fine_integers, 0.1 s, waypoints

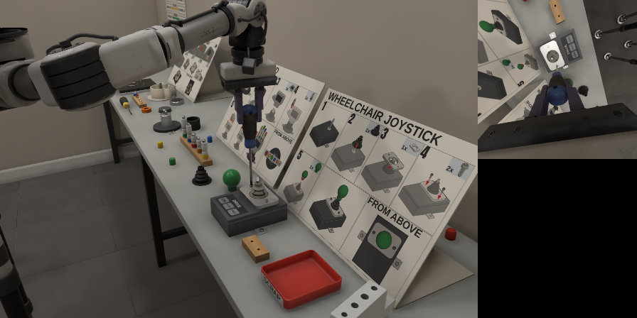R 666 -290 235, 0 0 -100, -94 35 0, 31. Base. Camera 172 -987 541, 50 75 -43, 82 -57 -4
66594,-28969,23477,-17854,25841,71,3101,0,0,0

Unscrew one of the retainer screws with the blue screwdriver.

66498,-28963,23274,-25565,18153,172,2244,-42,13,0
